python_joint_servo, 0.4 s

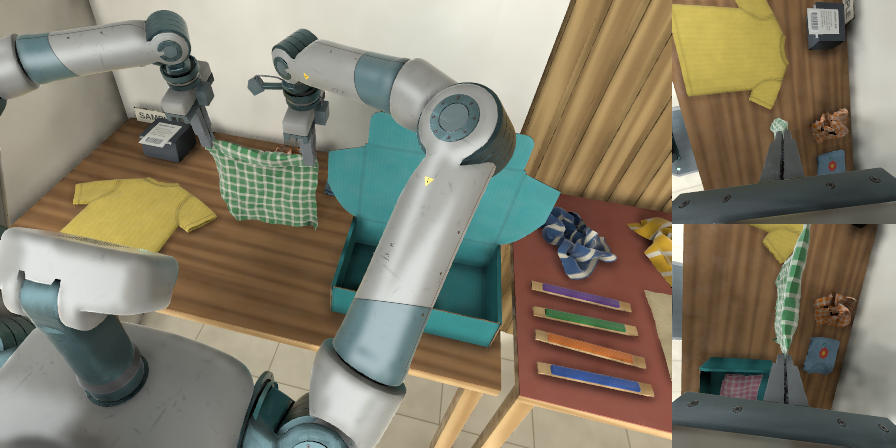R joints 137 18 -117 91 -59 75 -29, 628 -65 261, 24 0 -97, 97 0 24, 2. L joints 128 33 -103 96 109 -88 -30, 628 173 261, 24 0 -97, 97 0 24, 2. Torso joints 530. Base. Camera -126 -287 840, 70 15 -70, 24 -97 3
right.servo_j([2.383, 0.312, -2.048, 1.592, -1.023, 1.314, -0.498])
right.gripper.move(0.002)
left.servo_j([2.227, 0.581, -1.805, 1.675, 1.910, -1.538, -0.524])
left.gripper.move(0.002)
torso.move(0.530)
base.move(0.000, 0.000, 0.000)

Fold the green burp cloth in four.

right.servo_j([2.328, 0.272, -2.042, 1.432, -1.039, 1.351, -0.591])
left.servo_j([2.189, 0.526, -1.799, 1.522, 1.874, -1.551, -0.616])
